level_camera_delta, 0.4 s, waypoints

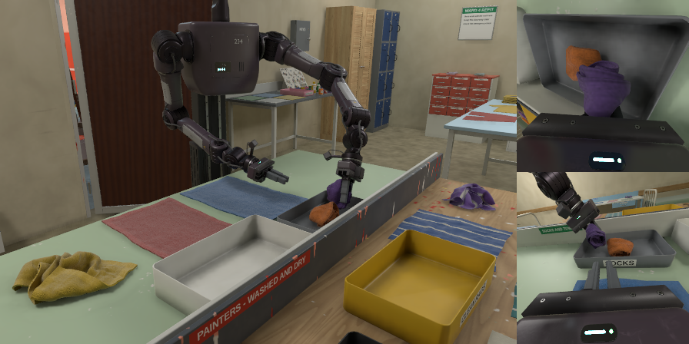R 89 462 1311, 84 24 -49, -51 6 -86, 12. L 285 497 1208, -20 88 -44, 56 47 69, 14. Base. Camera 562, 0 31 95, 100 0 0

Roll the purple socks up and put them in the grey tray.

R500500500 L507526507500500500496
